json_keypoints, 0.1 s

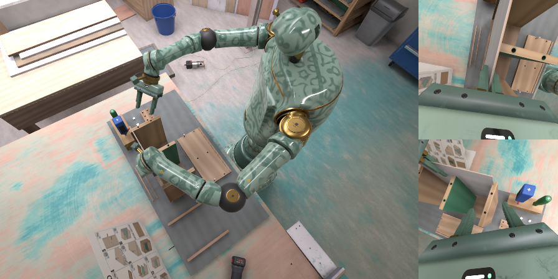R 613 65 350, 27 55 -79, 90 -43 0, 60. L 562 304 272, 16 -23 -96, -82 -57 0, 3. Base. Camera 356 624 1183, -3 -45 -89, -100 -2 4
{"right": {"points": [581.4, -1.1, 445.2, 577.4, 82.5, 350.4, 649.3, 47.9, 350.4]}, "left": {"points": [542.7, 331.0, 387.2, 552.4, 297.3, 271.9, 571.2, 310.3, 271.9]}, "base": [0.0, 0.0, 0.000]}

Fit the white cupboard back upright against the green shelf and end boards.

{"right": {"points": [581.3, -0.9, 445.2, 577.3, 82.7, 350.4, 649.3, 48.1, 350.4]}, "left": {"points": [541.6, 331.0, 358.7, 552.2, 298.3, 243.3, 568.6, 309.8, 243.3]}}
